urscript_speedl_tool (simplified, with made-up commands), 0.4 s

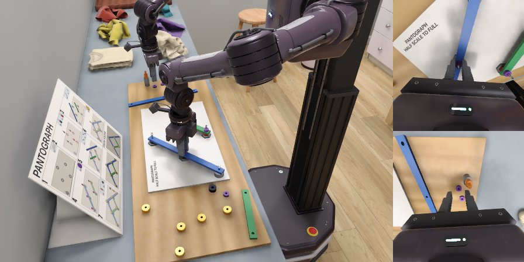R -208 695 1228, 0 100 0, -28 0 96, 31. L -66 706 769, 0 100 0, 46 0 89, 16. Base. Camera 1541, -2 63 77, 100 3 0

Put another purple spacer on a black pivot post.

right: speedl(in_tool([-0.001, 0.001, 0.041, 0.00, 0.00, 0.00]), a=5)
right: rq_move(184)
left: speedl(in_tool([0.000, 0.000, 0.000, 0.00, 0.00, 0.00]), a=5)
left: rq_move(255)
set_base([0.000, 0.000, 0.000])
